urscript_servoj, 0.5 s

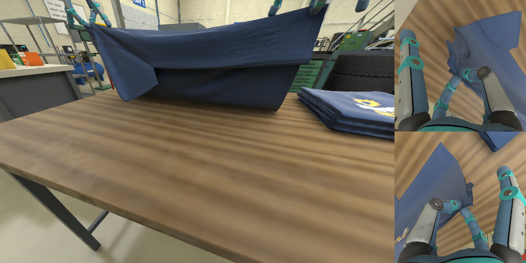R joints 109 19 -72 46 95 -94 -138, 581 -18 268, 18 3 -98, -97 -14 -18, 0, tips 0 -7 120, 75 0 122, 0 7 120, -76 0 122. L joints 114 87 -112 63 -66 84 2, 498 595 267, 17 2 -98, 98 13 17, 0, tips 0 7 120, 85 0 118, 0 -7 120, -78 0 121. Torso joints 402. Base. Head 26 32. Camera 158 39 196, 77 37 -52, 44 -90 0
servoj([1.9053, 0.3315, -1.2557, 0.8042, 1.6511, -1.6443, -2.4021]) # right
rq_move(255) # right
set_thumb([0.000, -0.007, 0.120]) # right
set_index([0.075, 0.000, 0.122]) # right
set_middle([0.000, 0.007, 0.120]) # right
set_ring([-0.076, 0.000, 0.122]) # right
servoj([1.9828, 1.5212, -1.9484, 1.1058, -1.1502, 1.4647, 0.0267]) # left
rq_move(255) # left
set_thumb([0.000, 0.007, 0.120]) # left
set_index([0.085, 0.000, 0.118]) # left
set_middle([0.000, -0.007, 0.120]) # left
set_ring([-0.078, 0.000, 0.121]) # left
set_torso([0.402])
set_base([0.000, 0.000, 0.0000])
set_head([0.4518, 0.5511])

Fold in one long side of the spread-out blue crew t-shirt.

servoj([1.8875, 0.3753, -1.2516, 0.9043, 1.6500, -1.6399, -2.3488]) # right
set_thumb([0.000, 0.011, 0.107]) # right
set_middle([0.000, -0.018, 0.099]) # right
set_ring([-0.076, 0.000, 0.121]) # right
servoj([1.9902, 1.5574, -1.9498, 1.1599, -1.1650, 1.4566, 0.0450]) # left
set_thumb([0.000, -0.011, 0.107]) # left
set_middle([0.000, 0.018, 0.099]) # left
set_head([0.4505, 0.5510])
